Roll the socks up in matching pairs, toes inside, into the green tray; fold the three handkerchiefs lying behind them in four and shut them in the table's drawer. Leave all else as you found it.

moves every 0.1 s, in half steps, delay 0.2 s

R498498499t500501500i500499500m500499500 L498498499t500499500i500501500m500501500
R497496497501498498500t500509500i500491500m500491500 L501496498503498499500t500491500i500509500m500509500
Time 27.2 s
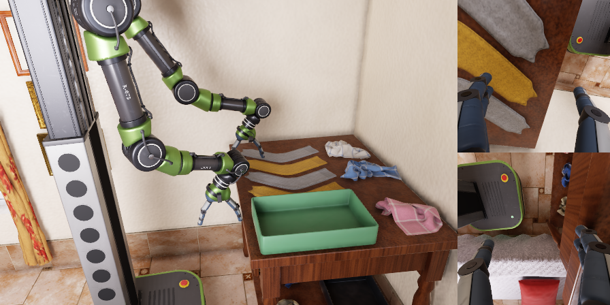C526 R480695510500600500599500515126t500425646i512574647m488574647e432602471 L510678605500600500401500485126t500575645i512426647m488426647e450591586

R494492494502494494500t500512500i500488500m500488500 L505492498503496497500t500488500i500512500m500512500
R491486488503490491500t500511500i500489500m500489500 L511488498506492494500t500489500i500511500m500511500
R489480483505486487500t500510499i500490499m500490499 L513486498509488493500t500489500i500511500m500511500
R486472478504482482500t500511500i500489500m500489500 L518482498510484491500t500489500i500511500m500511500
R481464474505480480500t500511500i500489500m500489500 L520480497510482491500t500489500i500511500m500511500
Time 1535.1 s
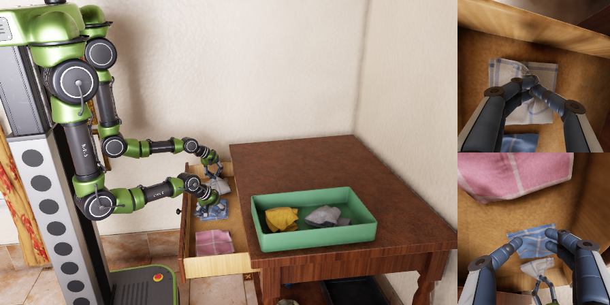C526 R468715550498590543400495505036t500473646i512526646m488526646e386644474 L471716632518596520597479512000t500507643i512493645m488493645e368644584

L502496502502502490500
L502496500502502488500i500505498
L504496501502504488500
L502496500502504488500
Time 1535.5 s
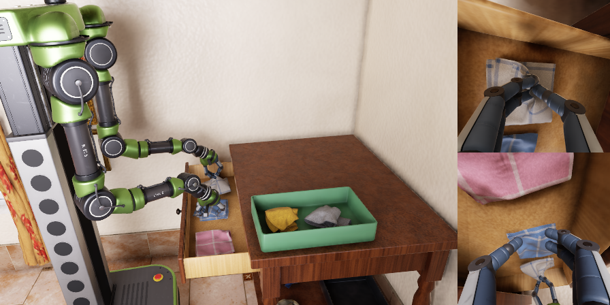C526 R468715550498590543400495505036t500473646i512526646m488526646e386644474 L471716632523595521596475510000t500507643i512493645m488493645e367644583

L502496500502504488500
L502498500502504488500
L504498501502502486500
L504498503502502486500
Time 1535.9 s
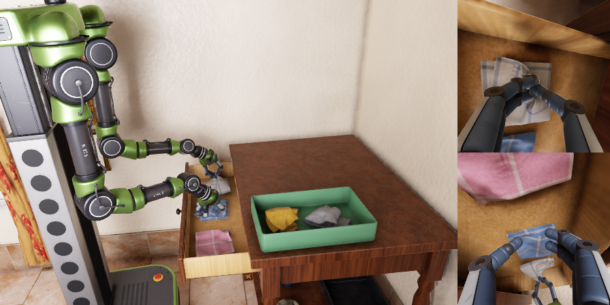C526 R468715550498590543400495505036t500473646i512526646m488526646e386644474 L472716632529593521595469508000t500507643i512493645m488493645e365644582

L504498503502502486500
L502498502502504488500
L502498500502504488500
L504498501502504488500
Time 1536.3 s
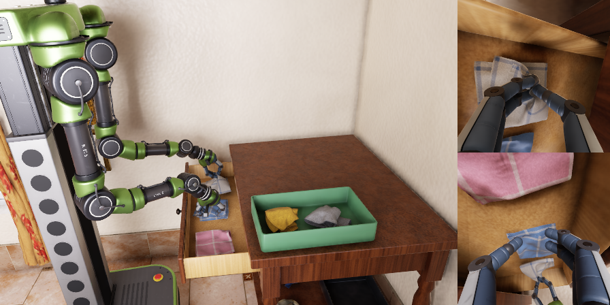C526 R468715550498590543400495505036t500473646i512526646m488526646e386644474 L473715633536591522592462506000t500507643i512493645m488493645e364644582

L504500501502502486500
L504500501502502486500
L504500501502500486500
L504500501502500486500
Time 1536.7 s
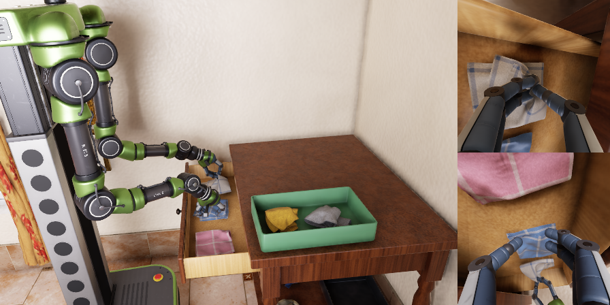C526 R468715550498590543400495505036t500473646i512526646m488526646e386644474 L474715633542588522590456504000t500507643i512493645m488493645e364644581

L504500501502500486500
L504500501502502488500
L504500503502502488500
L504502503502502488500
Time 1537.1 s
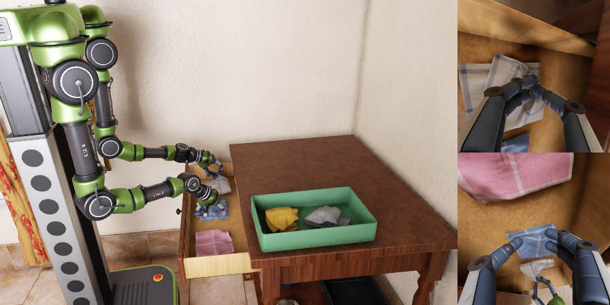C526 R468715550498590543400495505036t500473646i512526646m488526646e386644474 L475716633548585522586450504000t500507643i512493645m488493645e363644581

L504502503502502486500
L504502501502500486500
L504500501502500488500
L504500501502500488500
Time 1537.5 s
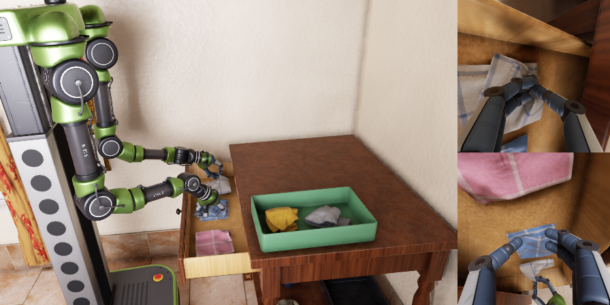C526 R468715550498590543400495505036t500473646i512526646m488526646e386644474 L476716633554581523583444502000t500507643i512493645m488493645e364644581

L502500502502502490500
L502500502501502492500
L502500500501500494500
L500500500501500496500
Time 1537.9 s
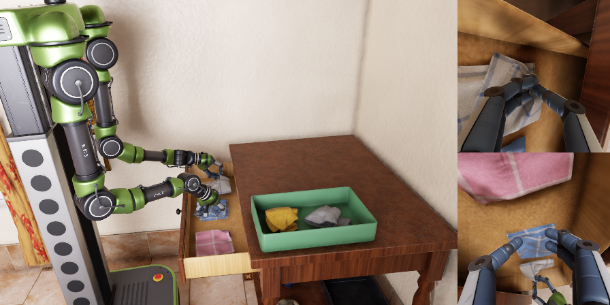C526 R468715550498590543400495505036t500473646i512526646m488526646e386644474 L477716634559578523579439501000t500507643i512493645m488493645e364644581

hold
hold
hold
hold
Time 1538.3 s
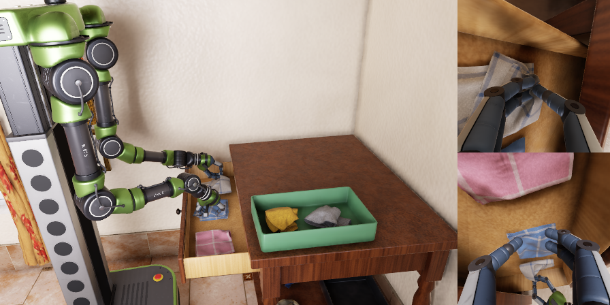C526 R468715550498590543400495505036t500473646i512526646m488526646e386644474 L477717634560576523578438501000t500507643i512493645m488493645e365644581

hold
L500502500
L498504500
L498510500
L498512500
L498516500
L496516499
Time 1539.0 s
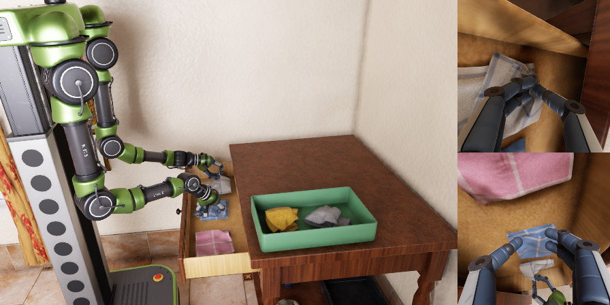C526 R468715550498590543400495505036t500473646i512526646m488526646e386644474 L477717634560576523578438501000t500507643i512493645m488493645e365644581

L494516499500498502500
L492516497499498504500
L490516497499498506500
L486514496501498508500
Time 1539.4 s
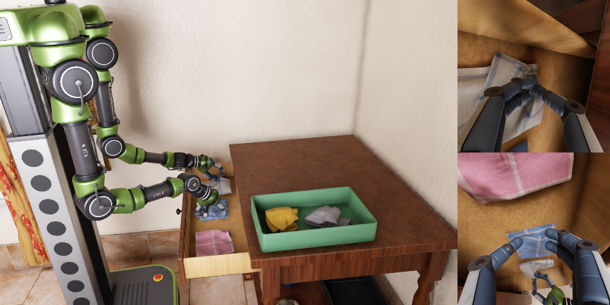C526 R468715550498590543400495505036t500473646i512526646m488526646e386644474 L477720634560576523578438501000t500507643i512493645m488493645e366644582

L484512496499498508500
L483510493499500508500
L485506494499500508500
L486504496499498508500
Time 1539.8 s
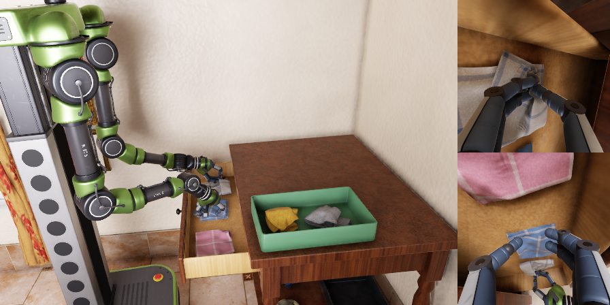C526 R468715550498590543400495505036t500473646i512526646m488526646e386644474 L475722634557579524581441502000t500507643i512493645m488493645e366644582

L488502496499498508500
L488502496499498508500
L488500496498498510500
L490500497498498510500
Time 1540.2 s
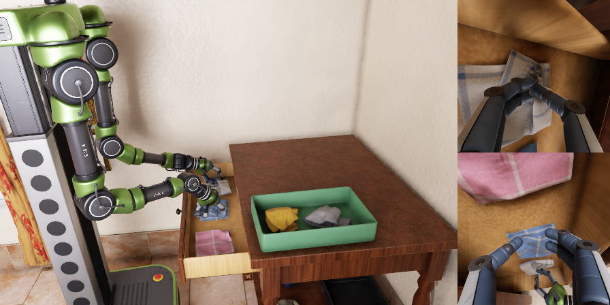C526 R468715550498590543400495505036t500473646i512526646m488526646e386644474 L473724633554581523583444503000t500507643i512493645m488493645e365644581

L490500497498500510500
L490500497499500508500
L490500497499500508500
L492500497499498508500
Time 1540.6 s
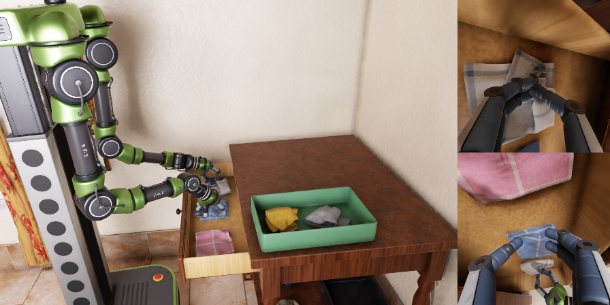C526 R468715550498590543400495505036t500473646i512526646m488526646e386644474 L471724632549584523586449505000t500507643i512493645m488493645e364644581

L492500497499498508500
L494500499499498508500
L494498499499498508500
hold
